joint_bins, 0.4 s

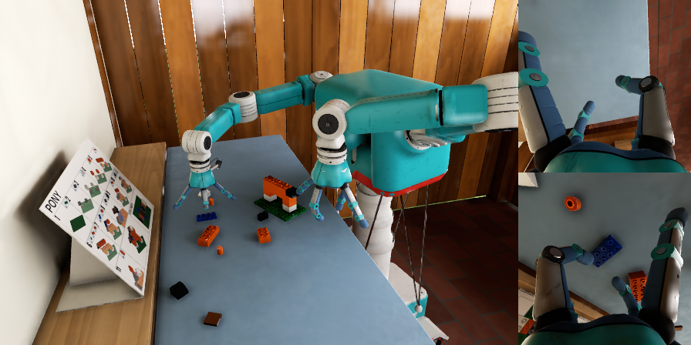R joints 89 22 -75 52 88 -85 -34, 592 -84 51, 0 0 -100, 15 99 0, 38, tips 0 -28 111, 92 0 112, 0 24 110, -93 0 112. L joints 123 88 -109 119 -68 79 -116, 399 338 202, 1 0 -100, -96 -29 -1, 46, tips 0 29 123, 96 0 108, 0 -30 123, -92 0 112. Torso joints 304. Base. Camera 796 959 651, -32 -84 -43, -92 38 -5

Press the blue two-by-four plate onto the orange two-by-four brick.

122 124 119 121 129 140 124 85 128 127 128 129 128 127 128 128 128 127 128 127 128 128 128 128 128 128 128 93 128 128 128 128 128 128 128 128 128 128 128 128 127 128 128 128
